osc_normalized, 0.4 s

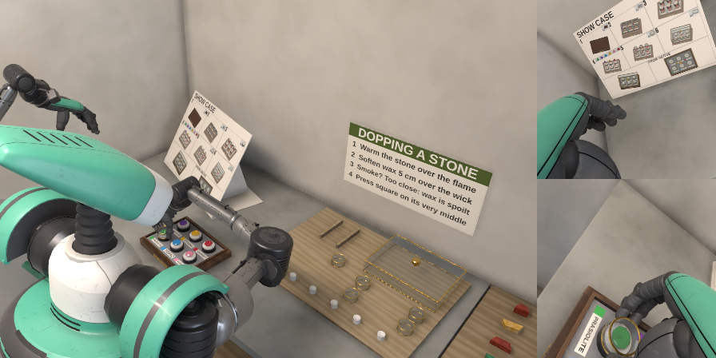R 413 252 52, -1 3 -100, 20 98 3, 33, tips 15 22 124, 24 70 125, 6 71 125, -10 43 55, -22 42 51. L 332 463 324, 0 0 -100, -100 0 0, 96, tips 15 12 123, 21 -106 124, 4 -106 125, -13 -107 122, -28 -104 102. Base. Camera -309 -637 932, 69 49 -53, 59 -81 1

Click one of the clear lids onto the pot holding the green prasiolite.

[0.002, 0.000, 0.009, 0.000, 0.000, 0.000, 0.19, -0.001, -0.066, 0.008, 0.003, 0.036, 0.006, -0.001, 0.036, 0.006, 0.000, 0.000, 0.000, 0.000, 0.000, 0.000, 0.000, 0.000, 0.000, 0.000, 0.000, 0.000, -1.00, 0.000, 0.000, 0.000, 0.000, 0.000, 0.000, 0.000, 0.000, 0.000, 0.000, 0.000, 0.000, 0.000, 0.000, 0.000, 0.000, 0.000, 0.000]
